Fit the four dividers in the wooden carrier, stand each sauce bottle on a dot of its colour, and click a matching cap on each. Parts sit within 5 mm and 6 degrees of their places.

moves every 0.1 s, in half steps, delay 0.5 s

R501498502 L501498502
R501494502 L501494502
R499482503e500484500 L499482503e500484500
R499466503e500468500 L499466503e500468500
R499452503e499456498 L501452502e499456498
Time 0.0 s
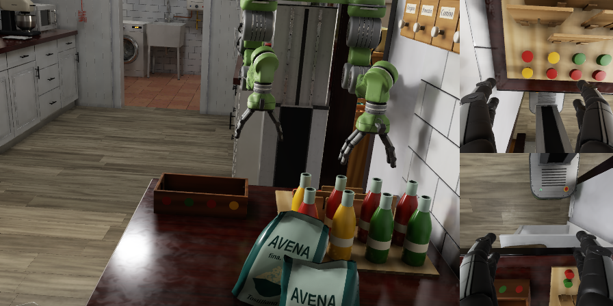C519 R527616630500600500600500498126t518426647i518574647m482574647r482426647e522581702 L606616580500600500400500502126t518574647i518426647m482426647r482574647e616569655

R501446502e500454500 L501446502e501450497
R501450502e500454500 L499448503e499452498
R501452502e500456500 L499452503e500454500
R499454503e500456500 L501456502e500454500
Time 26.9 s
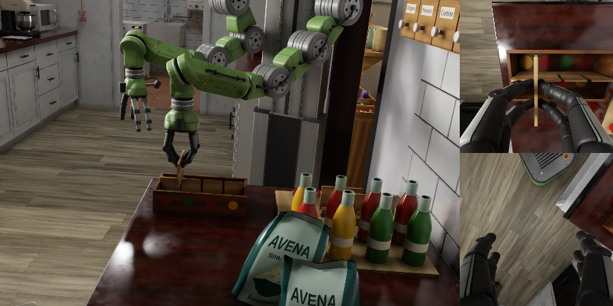C519 R422610626500600500553500415126t518426647i518574647m482574647r482426647e483560673 L468616556500600500600500494000t518507646i518491646m482492646r482508646e531564600

L503528501
L504512502
hold
hold
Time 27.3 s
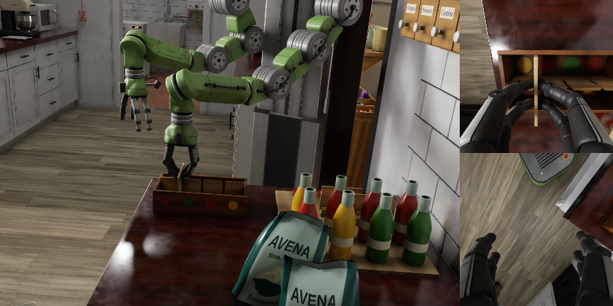C519 R422610626500600500553500415126t518426647i518574647m482574647r482426647e483560673 L468627556500600500600500494000t518507646i518491646m482492646r482508646e532565600

L503500501
hold
hold
L503498501t500491496i500511496m500514494r500488495
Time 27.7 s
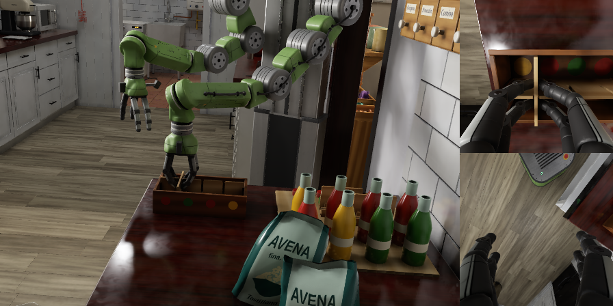C519 R422610626500600500553500415126t518426647i518574647m482574647r482426647e483560673 L468632556500600500600500494000t518507646i518491646m482492646r482508646e532565600

L503494501t500497499i500504499m500505499r500496499
L503482501t500501500i500499500m500499500r500501500
L503468501t500501500
L506446501500502500500t500502499i500498499m500498499r500501499
L513434501500504500500t500502499i500498499m500498499r500502499
L532442501500510500500t500506500i500495500m500494500r500506500
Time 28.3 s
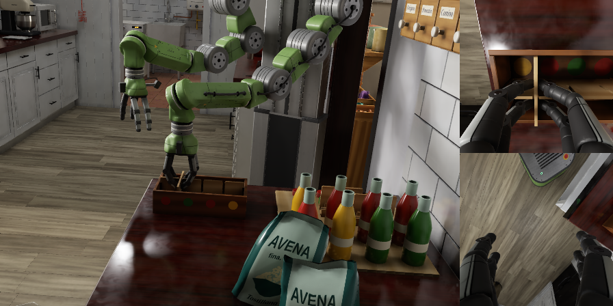C519 R422610626500600500553500415126t518426647i518574647m482574647r482426647e483560673 L468632556500600500600500494000t518507646i518491646m482492646r482508646e532565600

L553462502500518500500t500511500i500489500m500489500r500511500
L579482502502528499500t500512501i500489501m500488501r500512501
L597494500501536497500r500509500
L605500502501538497500t500504500i500496500
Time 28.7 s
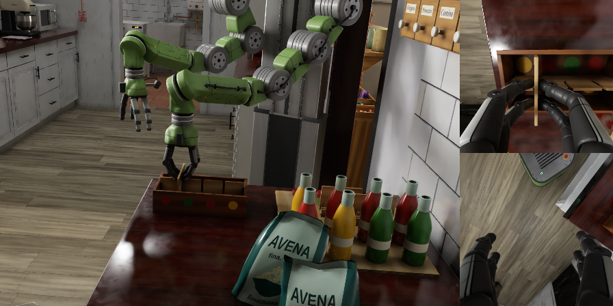C519 R422610626500600500553500415126t518426647i518574647m482574647r482426647e483560673 L468626556500600500600500493004t518509646i518489647m482490647r482510647e532566600

L608500503502540499500t500502500m500498500
L608500503502540499500
L608502503501540497500
L608502503499540498500
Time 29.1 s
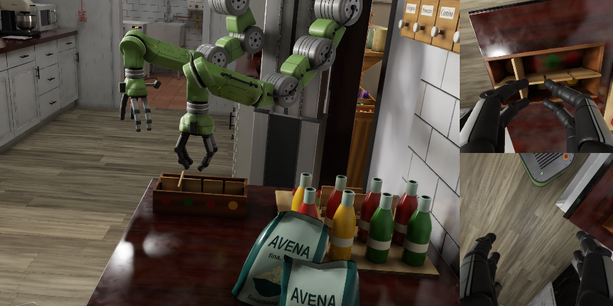C519 R422610626500600500553500415126t518426647i518574647m482574647r482426647e483560673 L481617556499600500597501477026t518521647i518479647m482479647r482521647e539571602

L608502503499540498500
L608502503501540497500
L610502502501540497500
L610502502501540497500
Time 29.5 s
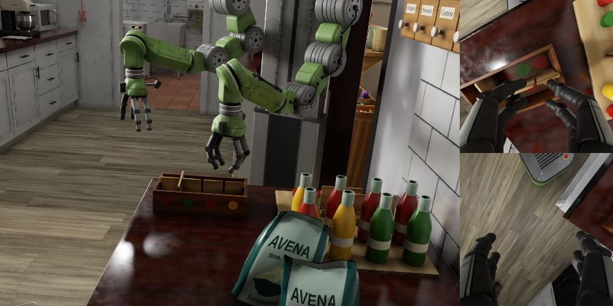C519 R422609626500600500553500415126t518426647i518574647m482574647r482426647e483560673 L503617556499600500587501451031t518524647i518476646m482476647r482524646e554579607

L608502503501542497500
L606500504501540497500
L606500504501540497500
L608502503499540498500
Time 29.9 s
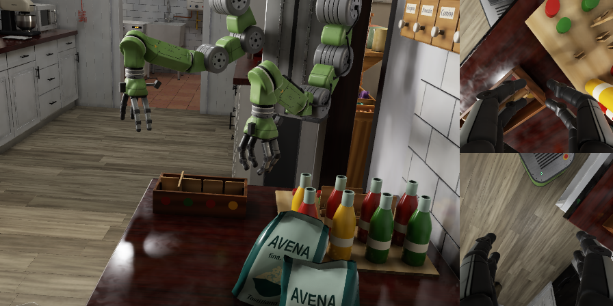C519 R422609626500600500553500415126t518426647i518574647m482574647r482426647e483560673 L525618556499600500569500428032t518524647i518476646m482476647r482524646e567581614

L608506503500540500500
L605510502502540499500
L600514498501540497500
L588520497499536498500
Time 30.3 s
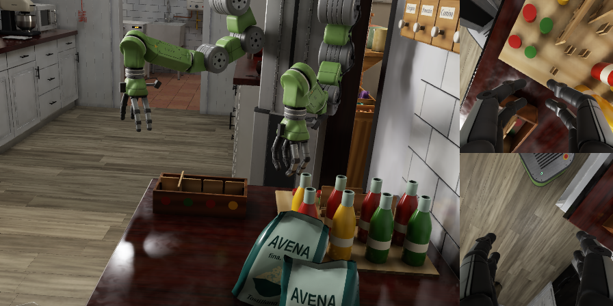C519 R422609626500600500553500415126t518426647i518574647m482574647r482426647e483560673 L545618557499600500548500412032t518524647i518476646m482476647r482524646e576581622

L573524496499530498500
L553520498499522498500
L534514498499514498500
hold
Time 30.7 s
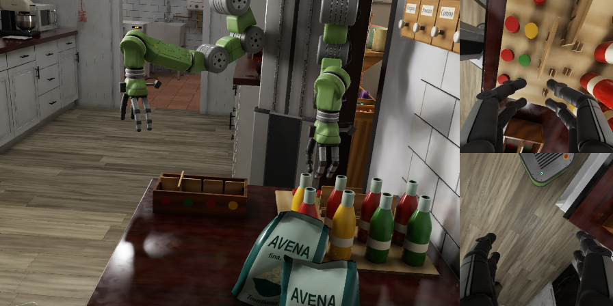C519 R422609626500600500553500415126t518426647i518574647m482574647r482426647e483560673 L569619557499600500517501402032t518524647i518476646m482476647r482524646e582579629

L506502501
hold
hold
hold
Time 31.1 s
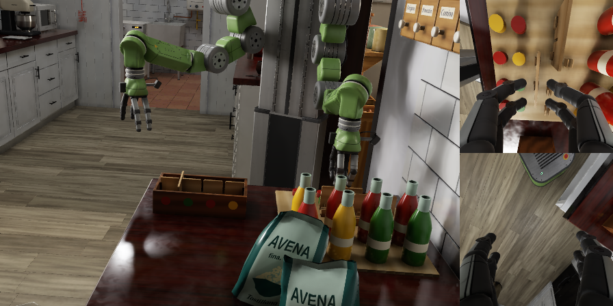C519 R422609626500600500553500415126t518426647i518574647m482574647r482426647e483560672 L582623556499600500499500400032t518524647i518476646m482476647r482524646e583579630

hold
hold
L498498501
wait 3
L499508503t500495500i500505500m500506500r500496500
L500518504
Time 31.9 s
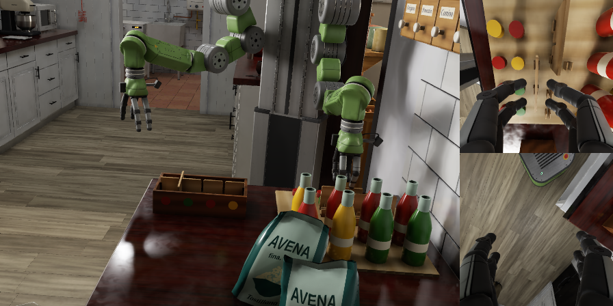C519 R422609626500600500553500415126t518426647i518574647m482574647r482426647e483560673 L584624555500600500496500400032t518524647i518476646m482476647r482524646e583580630

L500528504t500495500r500496500
L501534502t500495500i500505500m500506500r500496500
L500528500t500495500i500505500m500506500r500496500
L501520502t500495500i500505500m500506500r500496500
Lt500495500i500505500m500506500r500496500
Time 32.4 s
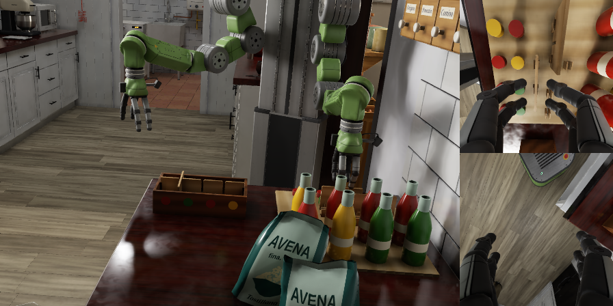C519 R422609626500600500553500415126t518426647i518574647m482574647r482426647e483560673 L584625555500600500496500400030t518523647i518477646m482477647r482523646e583580630

L501502502499500498500t500495500i500505500m500506500r500496500
Lt500495500i500505500m500506500r500496500
Lt500495500i500505500m500506500r500496500
Lt500500499i500505500m500501499r500495500
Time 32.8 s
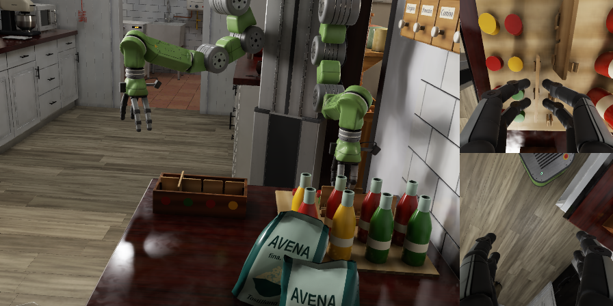C519 R422609626500600500553500415126t518426647i518574647m482574647r482426647e483560673 L584631555500600500496500400016t518516647i518483646m482484647r482518646e583582631

Lt500500499i500505500r500495500
Li500500499r500495500
Lt500496499i500504498m500506498r500497499
L501496502t500492497i500510495m500512495r500492496
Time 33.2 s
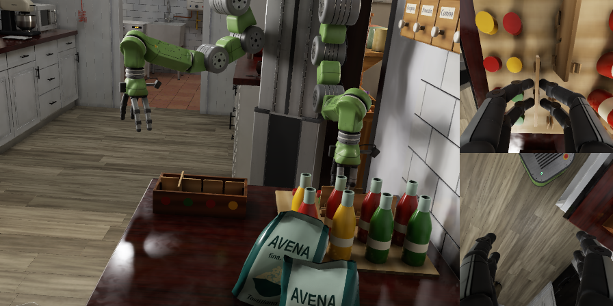C519 R422609626500600500553500415126t518426647i518574647m482574647r482426647e483560673 L584632556500600500496500400005t518510647i518489647m482491647r482514646e583583632

L501484502t500489495i500517492m500518492r500486492
L501468502t500488495i500517492m500518492r500484492
L501444502r500485493
L501426502
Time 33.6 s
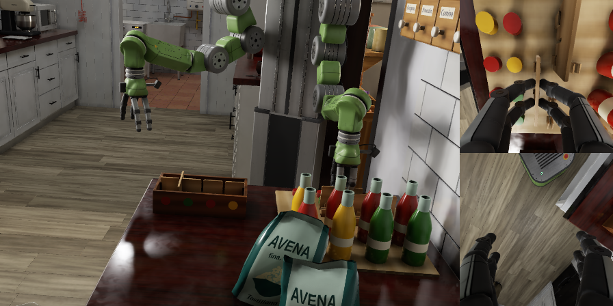C519 R422609626500600500553500415126t518426647i518574647m482574647r482426647e483560673 L584632556500600500496500400003t518510647i518492647m482491647r482510647e583583632

L496416500501498502500m500516492
L487420501501494502500
L468444501503486501500
L449468501502476499500
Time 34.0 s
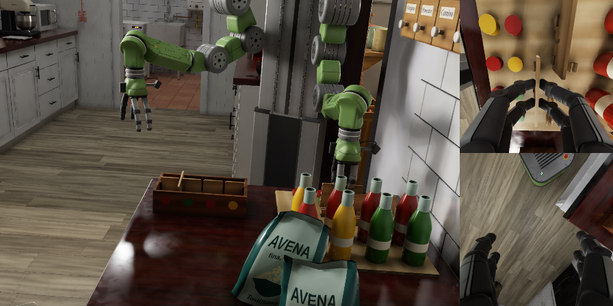C519 R422609626500600500553500415126t518426647i518574647m482574647r482426647e483560673 L584629556500600500496500400000t518509646i518493646m482493646r482509646e583582631

L432486500500468500500
L420496501500464500500
L414500502501462502500
L414500502501460502500
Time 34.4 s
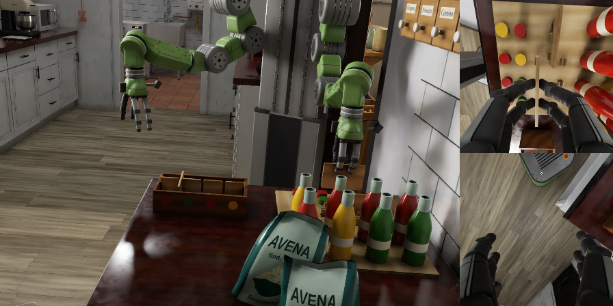C519 R422609626500600500553500415126t518426647i518574647m482574647r482426647e483560673 L583615556500600500497500400000t519508646i518493646m482493646r482509646e583575629

L414498502499460503500
L414498502498460501500
L414498502498462501500
L414498502501462502500
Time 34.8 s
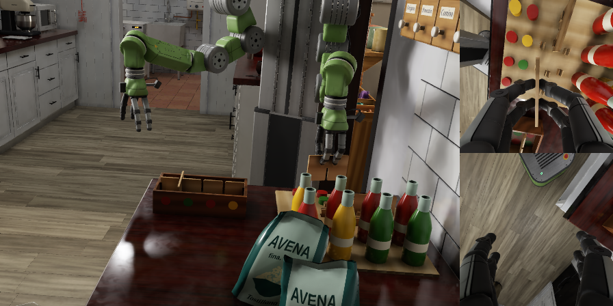C519 R422609626500600500553500415126t518426647i518574647m482574647r482426647e483560672 L569609555501600500520500402000t519508646i518493646m482493646r482509646e581573626

L413498500501460502500
L415498499499460503500
L416498501499460503500
L416498501499460503500
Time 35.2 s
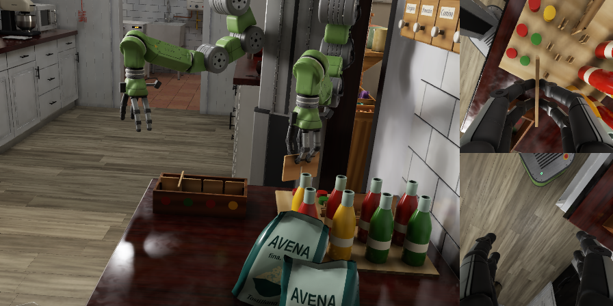C519 R422609626500600500553500415126t518426647i518574647m482574647r482426647e483560673 L550609556501600500547500412000t519508646i518493646m482493646r482509646e577574622

L416498501498460501500
L414498502498460501500
L414498502501462502500
L416498501501462502500
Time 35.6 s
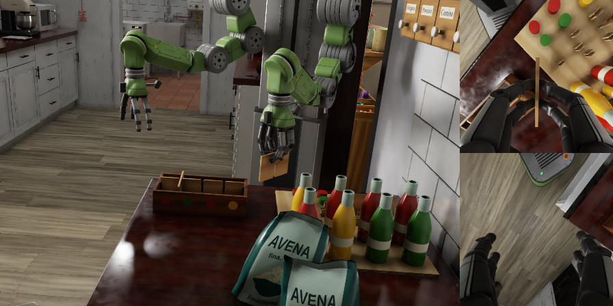C519 R422609626500600500553500415126t518426647i518574647m482574647r482426647e483560673 L533609556501600501568500426000t519508646i518493646m482493646r482509646e570574616

L417498500499460503500m500516493r500484492
L418502502499460503500
L427504501498466501500
L441506499498472501500
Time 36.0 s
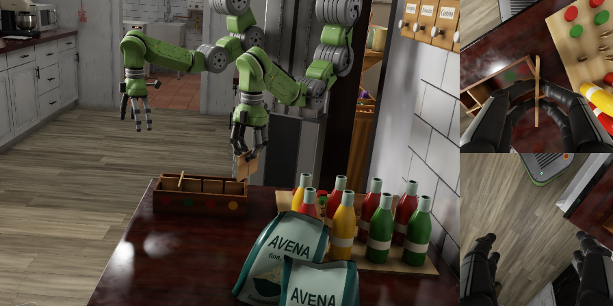C519 R422609626500600500553500415126t518426647i518574647m482574647r482426647e483560673 L512609556501600500588499452000t519508646i518493646m482493646r482509646e560574610

L460506499499478503500
L477504500499486503500
L491500501
hold
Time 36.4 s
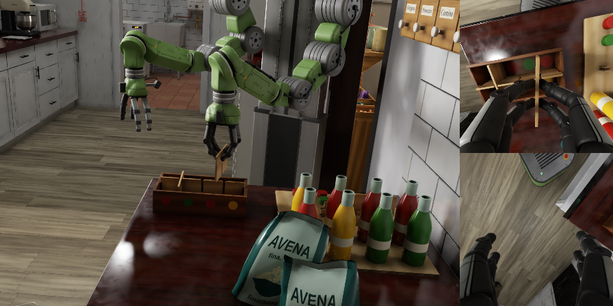C519 R422610626500600500553500415126t518426647i518574647m482574647r482426647e483560673 L494610556501600501598500479000t519508646i518493646m482493647r482509646e548573604

hold
hold
hold
hold
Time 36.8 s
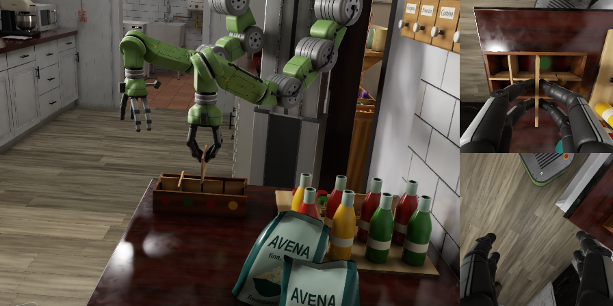C519 R422610626500600500553500415126t518426647i518574647m482574647r482426647e483560673 L484611556501600501600499495000t519508646i518493646m482493647r482509646e541571602

L506500501
hold
hold
hold
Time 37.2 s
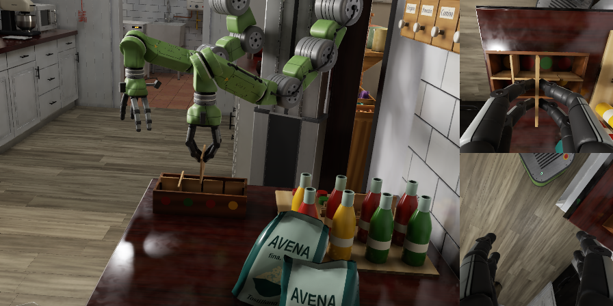C519 R422610626500600500553500415126t518426647i518574647m482574647r482426647e483560673 L483611556500600500600500496000t519508646i518493646m482493647r482509646e541571602

L502502499500502500500
L501508497500504500500
L501514497
L502518499
L503524501
L504530502
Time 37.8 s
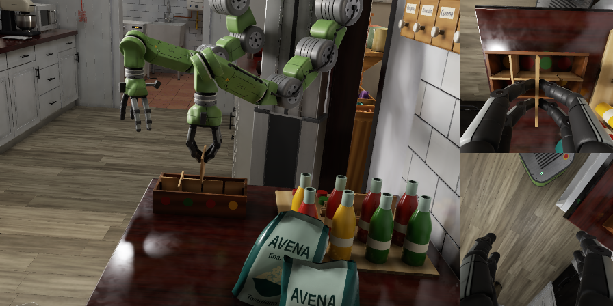C519 R422610626500600500553500415126t518426647i518574647m482574647r482426647e483560673 L483611556500600500600500496000t519508646i518493646m482493647r482509646e541572602

L504540502
L503546501
L503552501
L503552501
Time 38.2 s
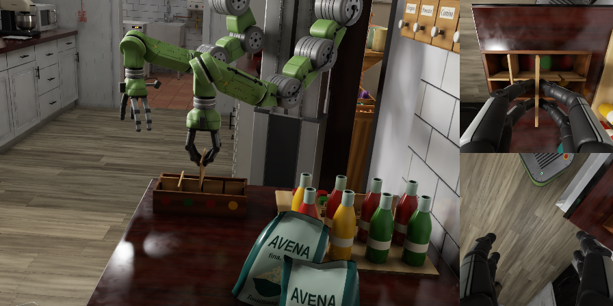C519 R422610626500600500553500415126t518426647i518574647m482574647r482426647e483560673 L483614555500600501600500494000t519508646i518493646m482493647r482509646e541572602

L503542501
L503528501
L504514502
hold
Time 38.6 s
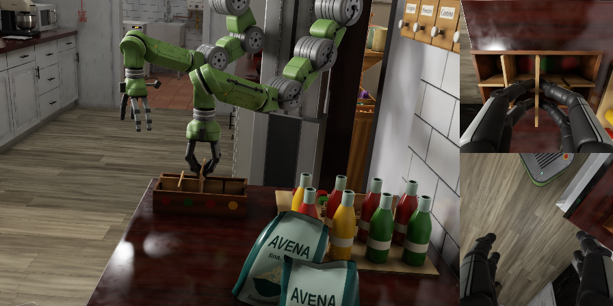C519 R422610626500600500553500415126t518426647i518574647m482574647r482426647e483560673 L483623555500600500600500494000t519508646i518493646m482493647r482509646e542574603

hold
L503498501t500494498i500508497m500508497r500491497
L503494501t500501500i500501500m500501500r500499500
L503482501i500499500m500499500r500501500
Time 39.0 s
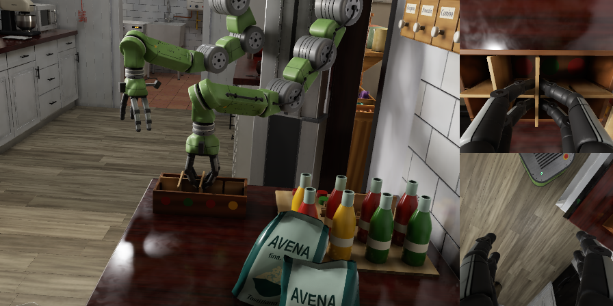C519 R422610626500600500553500415126t518426647i518574647m482574647r482426647e483560673 L483632555500600501600500494000t519508646i518493646m482493647r482509646e543575603

L503466501t500501499i500499499m500499499r500501499
L506446501t500501499i500498499m500498499r500502499
L513436501500504500500t500503500i500497500m500497500r500502500
L532444499500512500500t500508500i500491500m500490500r500508500
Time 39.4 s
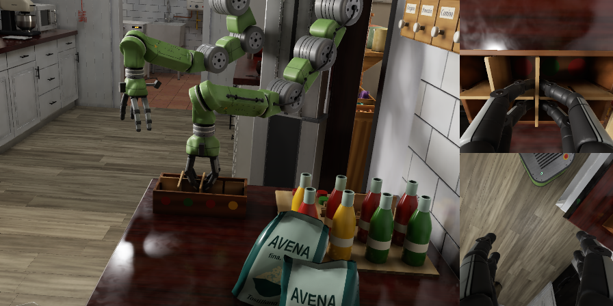C519 R422610626500600500553500415126t518426647i518574647m482574647r482426647e483560673 L483632555500600500600500494001t519509647i518492647m482493647r482509647e543576604

L554462497500518500500t500513500i500487500m500486500r500513500
L581482494500528500500t500510500i500489500r500510500
L600494494502534499500
L612500494501538497500
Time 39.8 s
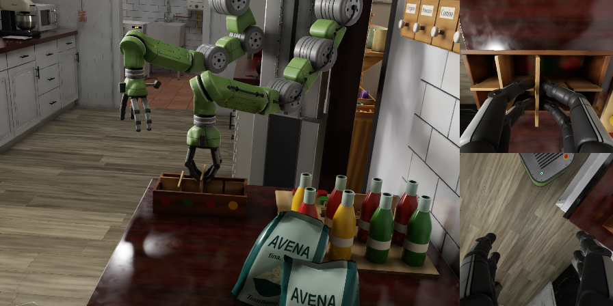C519 R422610626500600500553500415126t518426647i518574647m482574647r482426647e483560673 L484624555500600500600500494005t519511646i518490646m482491647r482512646e543575603

L613502493499540498500
L613502493501540497500i500499500
L613502493501540497500
L612502494501540497500
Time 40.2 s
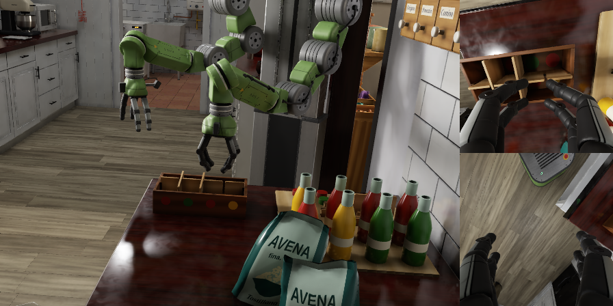C519 R422610626500600500553500415126t518426647i518574647m482574647r482426647e483560673 L496617554499600500597501478029t519523646i518478646m482478647r482523646e549577605

L612502494501540497500
L613502493501542497500
L613502493500542500500
L613502493500540500500
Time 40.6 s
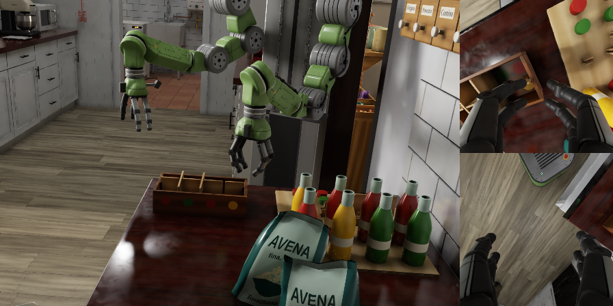C519 R422609626500600500553500415126t518426647i518574647m482574647r482426647e483560673 L520617552499600500587500451031t519524647i518476646m482476647r482523646e562582610

L613502493499540498500
L612502494501540497500
L612502494501540497500
L612502494499540498500
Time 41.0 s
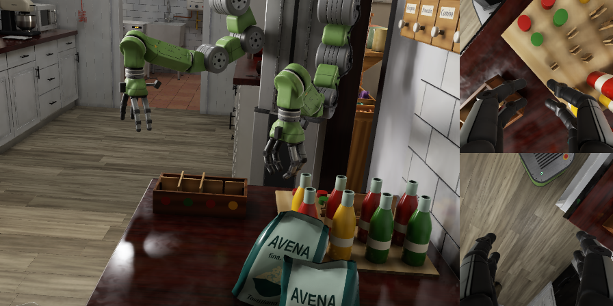C519 R422609626500600500553500415126t518426647i518574647m482574647r482426647e483560673 L543618550499600500569500428032t519524647i518476646m482476647r482523646e573582615

L612504494499540498500
L609508493499540498500
L606512492499538498500
L593518491501534497500
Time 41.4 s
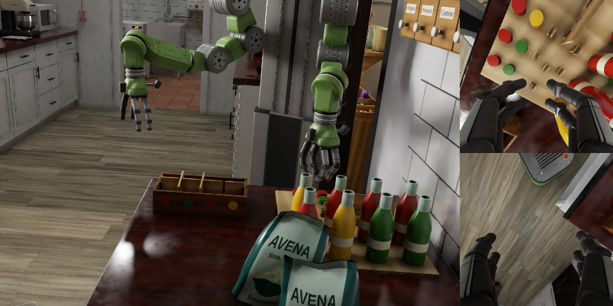C519 R422609626500600500553500415126t518426647i518574647m482574647r482426647e483560673 L563618549499600500548501412032t519524647i518476646m482476647r482524646e580580620

L577522492501530497500
L553520495499522498500
L534514498499514498500
L516508499
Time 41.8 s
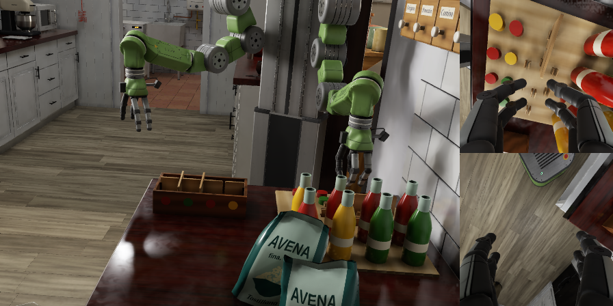C519 R422609626500600500553500415126t518426647i518574647m482574647r482426647e483560673 L589619547499600500517500401032t519524647i518476646m482476647r482524646e584578621

Le497476507
L499498503
hold
Le498482508
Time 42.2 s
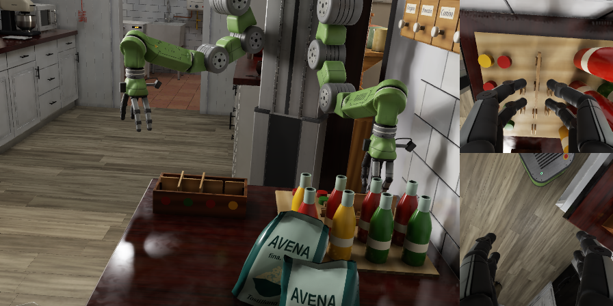C519 R422609626500600500553500415126t518426647i518574647m482574647r482426647e483560673 L604624545499600501498501400032t519524647i518476646m482476647r482524646e587578618

Le497482507
hold
hold
L500506500497500499500t500497500i500502500m500503500r500498500
